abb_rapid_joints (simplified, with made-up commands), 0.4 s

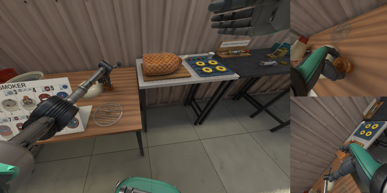R joints 68 60 -23 135 -120 64 -51, 489 -100 481, 39 91 -16, 89 -41 -18, 96, tips 15 -12 123, 21 106 124, 4 106 125, -13 107 122, -28 104 102. L joints 67 28 -40 49 12 -76 67, 694 414 44, 0 4 -100, -54 -84 -3, 57, tips 15 -11 124, 24 -82 125, 6 -83 125, -10 -43 55, -22 -42 51. Torso joints 200. Base. Head 10 36. Camera 164 15 508, 68 14 -72, 16 -99 -3
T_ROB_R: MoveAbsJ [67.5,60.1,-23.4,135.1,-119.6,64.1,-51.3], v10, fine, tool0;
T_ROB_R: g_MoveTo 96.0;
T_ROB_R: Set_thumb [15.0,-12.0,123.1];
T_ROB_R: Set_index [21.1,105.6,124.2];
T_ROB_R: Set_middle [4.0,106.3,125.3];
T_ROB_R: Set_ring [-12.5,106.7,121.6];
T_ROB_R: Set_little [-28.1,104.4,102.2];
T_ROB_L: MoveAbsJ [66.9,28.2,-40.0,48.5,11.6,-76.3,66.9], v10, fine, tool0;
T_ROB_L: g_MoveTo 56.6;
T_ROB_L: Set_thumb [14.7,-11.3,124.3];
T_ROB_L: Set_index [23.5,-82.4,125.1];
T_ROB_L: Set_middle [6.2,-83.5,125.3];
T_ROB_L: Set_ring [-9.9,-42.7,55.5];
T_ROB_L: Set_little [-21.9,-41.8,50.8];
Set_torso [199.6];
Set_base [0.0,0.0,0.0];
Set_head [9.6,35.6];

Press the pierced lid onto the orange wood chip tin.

T_ROB_L: MoveAbsJ [67.0,28.4,-39.9,49.1,11.6,-76.7,66.8], v10, fine, tool0;
T_ROB_L: g_MoveTo 42.0;
T_ROB_L: Set_thumb [16.8,-23.3,123.3];
T_ROB_L: Set_index [22.7,-75.8,124.7];
T_ROB_L: Set_middle [6.5,-78.1,124.7];
T_ROB_L: Set_ring [-10.2,-42.1,56.0];
T_ROB_L: Set_little [-21.5,-41.8,50.8];
Set_base [-0.1,0.2,0.0];
